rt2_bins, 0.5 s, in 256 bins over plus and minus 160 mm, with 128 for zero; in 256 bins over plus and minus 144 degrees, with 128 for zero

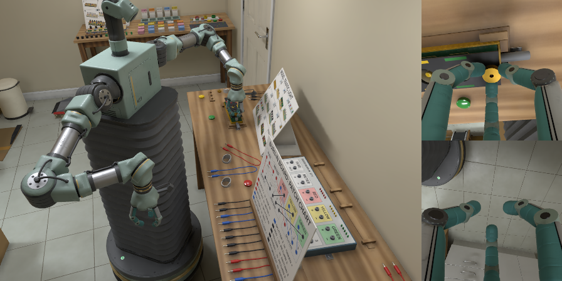R 302 -384 108, -2 -2 -100, 29 -96 1, 35, tips 0 -25 147, 22 13 147, -22 13 147. L 348 446 71, 0 0 -100, 80 -60 0, 20, tips 0 18 146, 16 -9 146, -15 -9 146. Base. Camera 837 -1032 1016, -33 74 -58, 93 37 -4

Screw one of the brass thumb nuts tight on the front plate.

0 128 128 128 128 128 128 192 128 128 128 128 128 128 128 128 128 128 128 128 128 128 74 246 128 128 128 128 128 128 128 128 128 128 128 128
